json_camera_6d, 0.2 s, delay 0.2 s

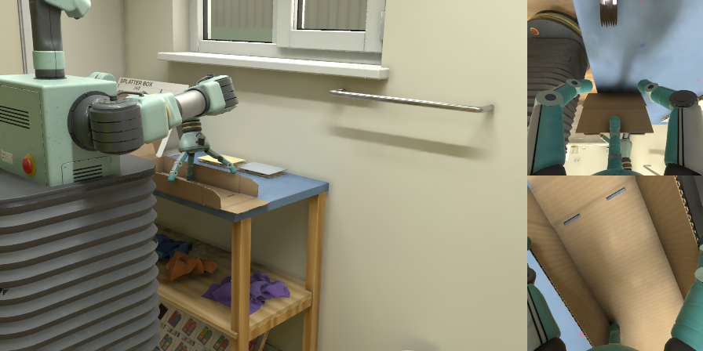R -196 17 1669, 13 99 -1, -98 13 13, 142, tips 0 -109 127, 96 55 128, -96 55 128. L -468 -89 1860, 35 94 -6, 21 -2 98, 74, tips 0 45 147, 39 -22 147, -39 -23 146. Base. Camera 483, 2 -97 -26
{"right": {"position": [-0.196, 0.017, 1.669], "rotation": [-0.134, 0.013, -0.991, -0.982, 0.133, 0.134], "gripper": 0.142, "thumb": [0.000, -0.109, 0.127], "index": [0.096, 0.055, 0.128], "middle": [-0.096, 0.055, 0.128]}, "left": {"position": [-0.468, -0.089, 1.860], "rotation": [-0.913, 0.352, 0.205, 0.213, -0.017, 0.977], "gripper": 0.074, "thumb": [0.000, 0.045, 0.147], "index": [0.039, -0.022, 0.147], "middle": [-0.039, -0.023, 0.146]}, "base": [0.000, 0.000, 0.000]}

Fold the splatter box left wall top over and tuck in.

{"right": {"position": [-0.197, 0.027, 1.668], "rotation": [-0.126, -0.011, -0.992, -0.988, 0.095, 0.124], "gripper": 0.142, "thumb": [0.000, -0.101, 0.132], "index": [0.095, 0.055, 0.129], "middle": [-0.094, 0.055, 0.130]}, "left": {"position": [-0.408, -0.086, 1.810], "rotation": [-0.915, 0.346, 0.205, 0.213, -0.017, 0.977], "gripper": 0.074, "thumb": [0.000, 0.045, 0.147], "index": [0.039, -0.022, 0.147], "middle": [-0.039, -0.022, 0.147]}, "base": [0.000, 0.000, 0.000]}
